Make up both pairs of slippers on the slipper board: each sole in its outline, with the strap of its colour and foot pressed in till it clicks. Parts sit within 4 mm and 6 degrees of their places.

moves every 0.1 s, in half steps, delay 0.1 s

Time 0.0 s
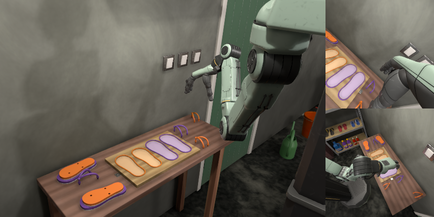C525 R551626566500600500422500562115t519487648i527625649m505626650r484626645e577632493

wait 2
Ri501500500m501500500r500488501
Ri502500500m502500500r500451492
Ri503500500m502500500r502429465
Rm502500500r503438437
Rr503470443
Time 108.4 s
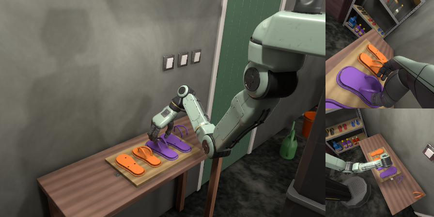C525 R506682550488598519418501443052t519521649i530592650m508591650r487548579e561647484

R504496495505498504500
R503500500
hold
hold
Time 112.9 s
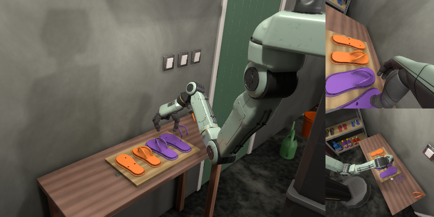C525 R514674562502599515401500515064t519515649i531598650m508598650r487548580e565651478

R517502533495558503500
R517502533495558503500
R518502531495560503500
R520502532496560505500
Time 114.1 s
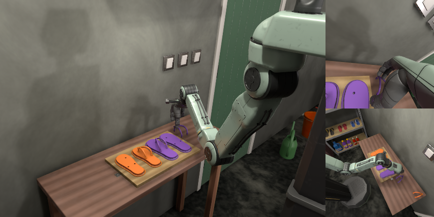C525 R527676583496600501495499600064t519514649i531598650m508598650r487548580e562651477

R520504529502558507500
R520506529502558507500
R518506531503558505500
R522512536505554504500
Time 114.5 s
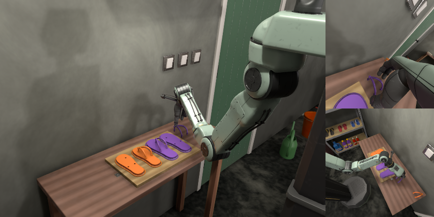C525 R531676590491599505539499592064t519514649i531598650m508598650r487548580e559649481

R523518538505546504500
R517522530503530503500
R512522517502514501500
R506518508
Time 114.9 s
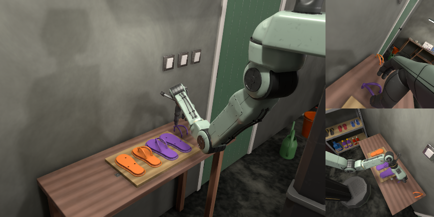C525 R535681598491599510564499577064t519514649i531598650m508598650r487548580e556644487

R503510503
R500504500
hold
hold
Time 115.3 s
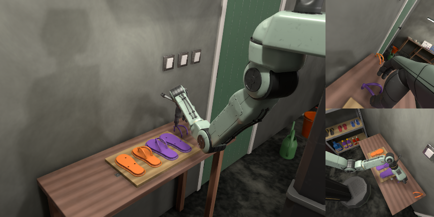C525 R536683598491599510564498576064t519514649i531598650m508598650r487548580e556644488

hold
R500514500
R500528500
R501530498
R500526500
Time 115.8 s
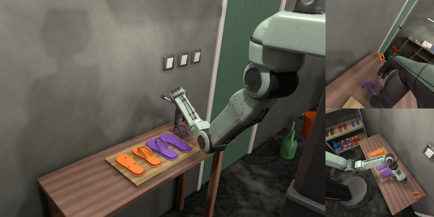C525 R536686598491599510564498577064t519514649i531598650m508598650r487548580e556644487

R500520500
R500512500
hold
hold
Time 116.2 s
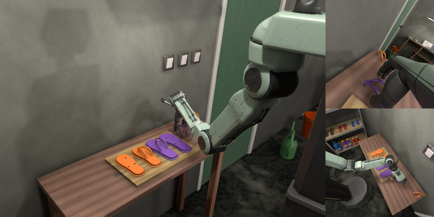C525 R536690598491599510564498577064t519514649i531598650m508598650r487548580e556645487

hold
Rt500505500i500496500m500497500
Rt500506500i500495500m500495500
Rt500506500i500495500
Rt500504500i500495500m500495500
Rt500504500i500495500m500495500
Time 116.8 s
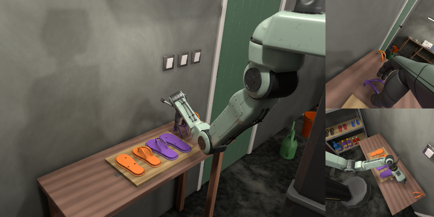C525 R536690598491599510564498577055t519519649i531593650m508594650r487548580e556645487

Ri500495500
Rt500504500i500495500m500495500
Rt500504500i500495500m500495500
Rt500499500i500495500m500501500
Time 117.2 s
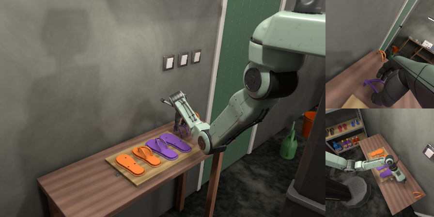C525 R536690598491599510564498577046t520523649i531587650m508589650r487548580e556645487

Ri500495500m500501500
Ri500495500
Ri500495500
Ri500495500
